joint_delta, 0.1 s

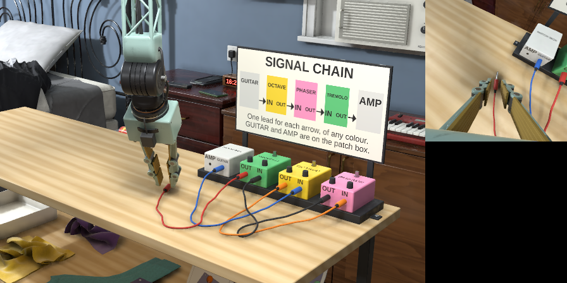R joints -47 45 135 -70 -28 1, 330 532 44, -20 42 -88, 90 43 0, 28. Torso joints 155. Camera 1455 -648 640, -61 74 -29, 77 64 1

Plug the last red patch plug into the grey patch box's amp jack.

R499513501531496468500
